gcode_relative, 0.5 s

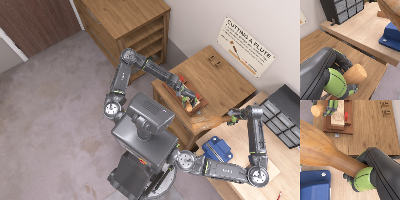R 404 -318 1071, -40 -15 -91, 68 62 -40, 0, tips 14 46 120, 21 43 123, 4 45 124, -12 47 122, -27 47 108. L 402 -62 983, -35 -30 -89, -65 76 0, 32, tips 11 -19 124, 21 -67 126, 4 -66 125, -12 -64 121, -27 -62 109. Base. Camera -173 -203 2278, 33 26 -91, 59 -81 -2

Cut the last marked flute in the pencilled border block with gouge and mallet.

T1 G91 G1 X35.1 Y-7.5 Z4.3 A-0.8 B-0.8 C6.0 S0.0
T2 G91 G1 X10.5 Y-10.8 Z9.8 A-0.4 B0.2 C4.9 S17.3
